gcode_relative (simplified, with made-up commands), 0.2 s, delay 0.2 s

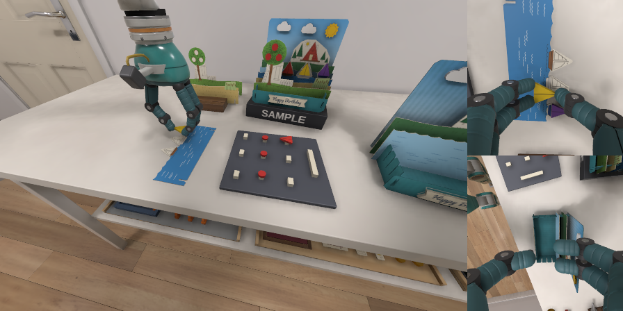R 440 -216 275, 0 0 -100, 98 -20 0, 19, tips 0 -19 129, 12 17 130, -12 17 131. L 451 188 50, 0 -1 -100, 4 100 -1, 22, tips 0 20 146, 12 -19 147, -12 -19 147. Base. Head 11 43. Camera 189 16 230, 72 14 -68, 19 -98 0

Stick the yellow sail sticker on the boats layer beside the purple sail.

T1 G91 G1 X0.0 Y0.0 Z0.0 A0.0 B0.0 C0.0 S18.5
T2 G91 G1 X0.6 Y1.4 Z-0.3 A0.0 B0.0 C0.0 S7.3
